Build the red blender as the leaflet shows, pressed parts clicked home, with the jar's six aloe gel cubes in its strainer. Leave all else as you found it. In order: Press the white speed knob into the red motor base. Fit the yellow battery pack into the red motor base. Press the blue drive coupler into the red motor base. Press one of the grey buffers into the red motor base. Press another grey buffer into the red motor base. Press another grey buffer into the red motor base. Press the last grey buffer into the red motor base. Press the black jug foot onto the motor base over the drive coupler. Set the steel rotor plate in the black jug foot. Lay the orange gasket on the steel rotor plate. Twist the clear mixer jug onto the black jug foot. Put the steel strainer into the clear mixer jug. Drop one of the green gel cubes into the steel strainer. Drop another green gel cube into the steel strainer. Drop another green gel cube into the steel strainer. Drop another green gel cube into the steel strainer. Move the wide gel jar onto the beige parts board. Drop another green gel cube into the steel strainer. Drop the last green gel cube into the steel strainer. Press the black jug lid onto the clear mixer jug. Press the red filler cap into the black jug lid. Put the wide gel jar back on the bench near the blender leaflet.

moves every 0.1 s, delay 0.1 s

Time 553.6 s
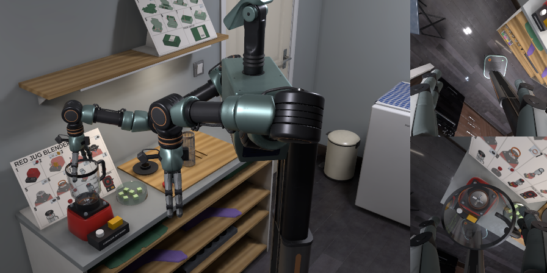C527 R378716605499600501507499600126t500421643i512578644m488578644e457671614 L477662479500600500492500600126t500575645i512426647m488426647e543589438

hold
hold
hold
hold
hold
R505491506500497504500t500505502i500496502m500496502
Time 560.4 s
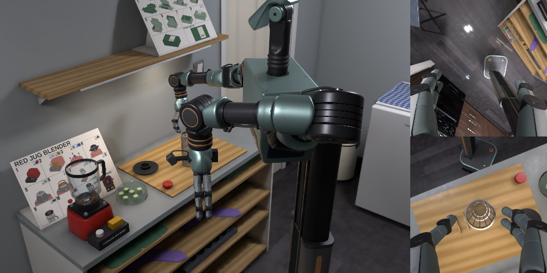C527 R475735724516595473414501449081t500450646i512549647m488549647e529661695 L495662477500600500492500600126t500575645i512426647m488426647e561589435

hold
hold
hold
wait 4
R501507498500500501500
R501515498
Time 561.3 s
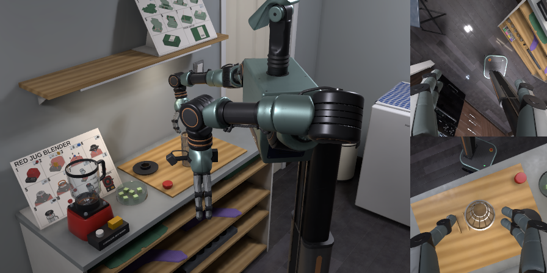C527 R475735724516595473414500449081t500450646i512549647m488549647e529661695 L495662477500600500492500600126t500575645i512426647m488426647e561589435

R501519498
R500516499
R500509499
hold
hold
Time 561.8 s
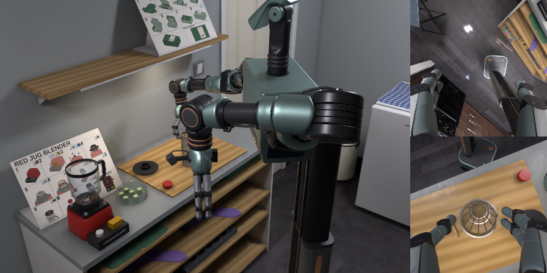C527 R475743723516595473414500449081t500450646i512549647m488549647e527666692 L494662477500600500492500600126t500575645i512426647m488426647e561589435

hold
Rt500506500i500495500m500495500
hold
Ri500495500
Ri500495500m500495500
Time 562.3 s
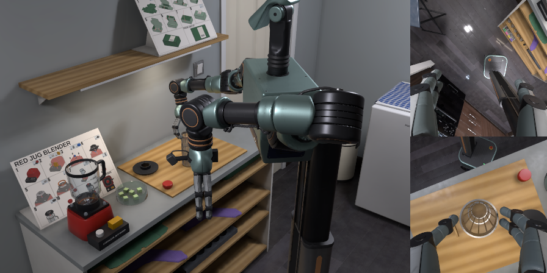C527 R475743723516595473414500449073t500455646i512545647m488545647e527666692 L495662477500600500492500600126t500575645i512426647m488426647e561589435

Ri500495500m500495500
Rt500501500i500495500m500495500
Rt500504500i500495500m500495500
Rt500504500i500495500m500495500
Rt500504500i500495500m500495500
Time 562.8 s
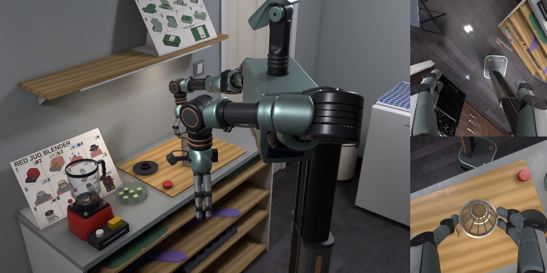C527 R475743723516595473414500449064t500458646i512539647m488538647e527666692 L495662476500600500492500600126t500575645i512426647m488426647e561589435

Rt500502500i500499500m500499500
Rt500508499i500495499m500496499
Rt500513498i500491499m500492499
R500495496t500514497i500490498m500490498
R497488490500502501500t500515497i500488498m500489498
R492484480501505501500t500514498m500488498
R487486469500508501500
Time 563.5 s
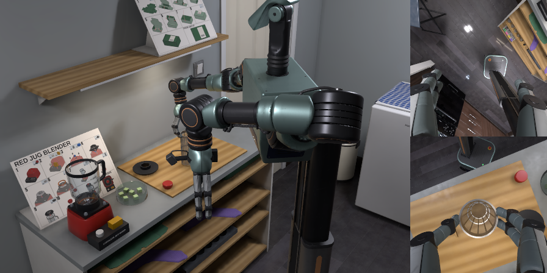C527 R474740721515595473413500451060t500460645i512538646m488537646e529665693 L494662477500600500492500600126t500575645i512426647m488426647e561589435

R484488461500510501500
R483489459500510501500
R483489460500510501500
R482490461499510501500
R482490460499510501500
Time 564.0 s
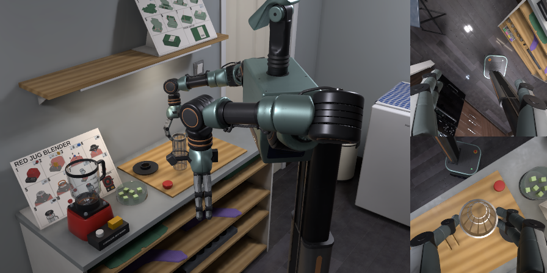C527 R465735700509596472406499467060t500460645i512538646m488537646e534659696 L495662476500600500492500600126t500575645i512426647m488426647e561589435

R482490460499510501500
R483489461500510501500
R483490460500510501500
R483490460500510501500
R483490460499510501500
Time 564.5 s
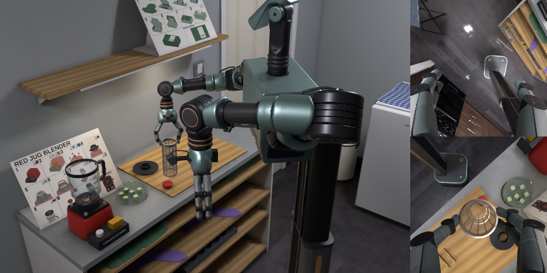C527 R455730679502596471401497485060t500460645i512538646m488537646e533664694 L495662476500600500492500600126t500575645i512426647m488426647e561589435

R483490461499510501500
R483490461499510501500
R483490460500510501500
R483490461500509501500
R483490459500510501500
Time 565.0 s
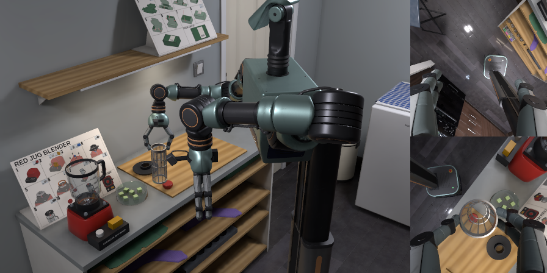C527 R444725656495595471400496505060t500460645i512537646m488537646e526680682 L495662476500600500492500600126t500575645i512426647m488426647e561589435

R483490460500510501500
R483490460499510501500
R483490460499510501500
R483490460500510501500
R483490461500509501500
